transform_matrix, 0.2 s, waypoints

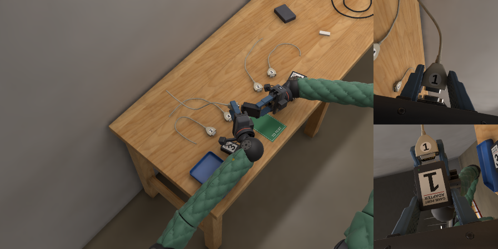R 641 -537 161, 18 97 14, -7 16 -99, 49. L 722 -482 164, 83 -53 -15, 7 -16 98, 38. Camera 199 222 1483, 39 -34 -85, -73 -67 -7
right matrix: 0.982 -0.073 0.176 0.641 -0.163 0.156 0.974 -0.537 -0.098 -0.985 0.141 0.161; gripper: 0.049
left matrix: 0.550 0.072 0.832 0.722 0.830 -0.157 -0.535 -0.482 0.093 0.985 -0.146 0.164; gripper: 0.038

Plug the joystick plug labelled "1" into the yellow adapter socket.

right matrix: 0.982 -0.072 0.176 0.641 -0.164 0.157 0.974 -0.537 -0.098 -0.985 0.142 0.161; gripper: 0.039
left matrix: 0.550 0.071 0.832 0.721 0.830 -0.159 -0.535 -0.482 0.094 0.985 -0.146 0.164; gripper: 0.028
